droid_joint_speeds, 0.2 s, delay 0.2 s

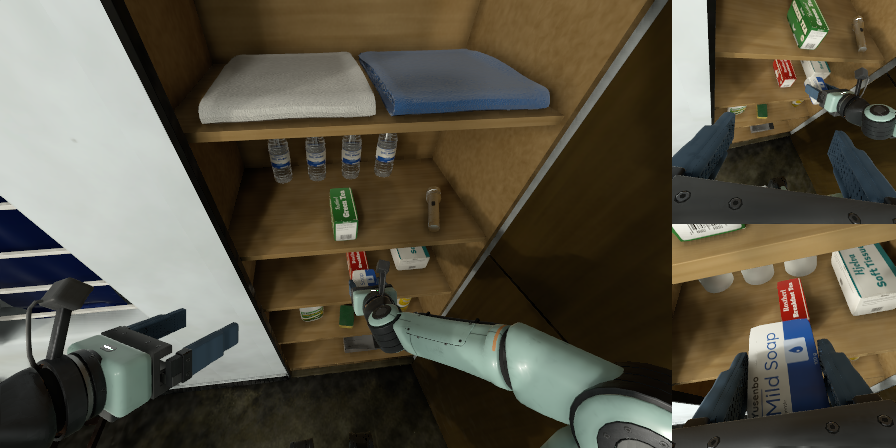R joints 9 2 30 136 63 -33 114, 384 -125 236, 78 0 -63, 0 -100 0, 66. L joints 41 -51 13 118 47 77 124, 200 166 476, 63 -46 -63, -41 -88 24, 94. Torso joints 272. Camera 36 -8 835, 69 -7 -72, -10 -99 0

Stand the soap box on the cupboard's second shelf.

[-0.41, -0.21, -0.68, -0.56, 2.13, 0.04, -2.40, 0.34, 0.00, 0.00, 0.01, 0.00, 0.00, 0.00, 0.00, 0.00, 0.000]
